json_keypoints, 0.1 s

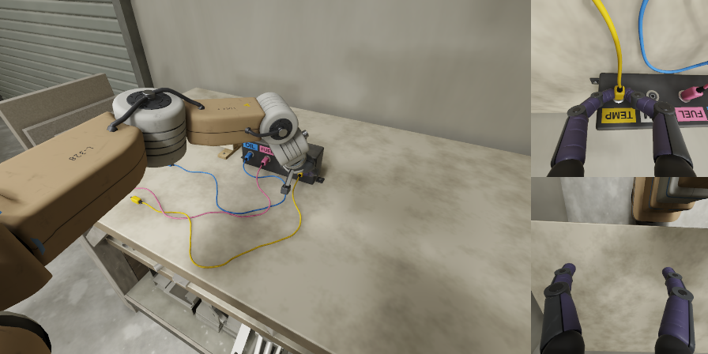R 338 -383 218, 0 0 -100, 0 100 0, 126, tips 0 -74 146, 0 74 147. L 654 226 54, 65 8 -76, -11 99 0, 9, tips 0 13 145, 0 -13 146. Base. Head 28 38. Camera 95 40 493, 69 37 -62, 47 -88 0
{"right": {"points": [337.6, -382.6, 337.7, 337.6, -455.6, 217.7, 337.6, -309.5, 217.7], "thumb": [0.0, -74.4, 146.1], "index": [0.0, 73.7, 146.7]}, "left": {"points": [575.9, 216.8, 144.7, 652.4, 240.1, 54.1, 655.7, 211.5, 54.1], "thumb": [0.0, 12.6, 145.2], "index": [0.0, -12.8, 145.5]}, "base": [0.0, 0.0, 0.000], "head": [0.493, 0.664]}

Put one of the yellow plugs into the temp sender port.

{"right": {"points": [337.7, -382.5, 337.6, 337.7, -455.6, 217.6, 337.7, -309.5, 217.6], "index": [0.0, 73.6, 146.8]}, "left": {"points": [575.3, 216.0, 144.2, 651.5, 241.0, 53.5, 655.2, 208.8, 53.5], "thumb": [0.0, 15.6, 145.2], "index": [0.0, -15.8, 145.5]}, "base": [-0.1, 0.0, 0.000]}
